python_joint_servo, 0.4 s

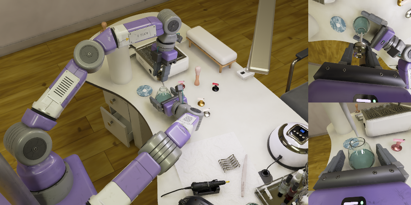R joints -15 86 7 49 66 50 58, 565 273 31, 1 96 -28, 100 -1 1, 91. L joints 16 55 35 43 136 -103 17, 555 266 157, -22 -4 -98, 17 -99 0, 37. Torso joints 22. Camera 121 -494 939, 32 61 -73, 86 -51 -5
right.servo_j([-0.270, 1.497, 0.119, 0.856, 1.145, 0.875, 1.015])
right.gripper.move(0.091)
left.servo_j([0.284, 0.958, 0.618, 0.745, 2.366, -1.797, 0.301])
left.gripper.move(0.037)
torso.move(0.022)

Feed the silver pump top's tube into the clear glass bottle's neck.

right.servo_j([-0.270, 1.499, 0.118, 0.852, 1.143, 0.878, 1.017])
right.gripper.move(0.049)
left.gripper.move(0.023)
